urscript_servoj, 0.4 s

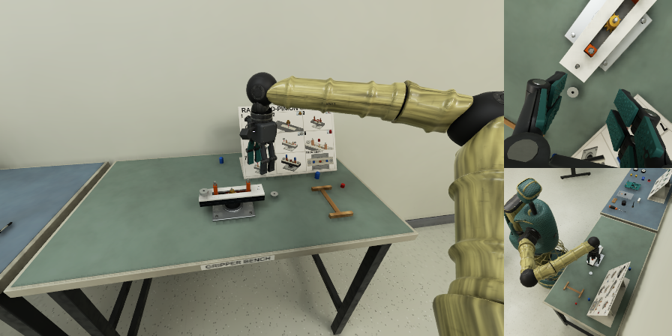R joints 121 47 75 107 113 92 -51, 685 -190 150, -1 0 -100, 95 31 -1, 64. Torso joints 466. Head -14 32. Camera 137 -22 487, 82 -21 -53, -24 -97 0
servoj([2.1155, 0.8160, 1.3039, 1.8668, 1.9657, 1.6050, -0.8819])
rq_move(109)
set_torso([0.466])
set_head([-0.2471, 0.5559])

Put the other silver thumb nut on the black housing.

servoj([2.0515, 0.9282, 1.2825, 1.8971, 1.8747, 1.5873, -1.0700])
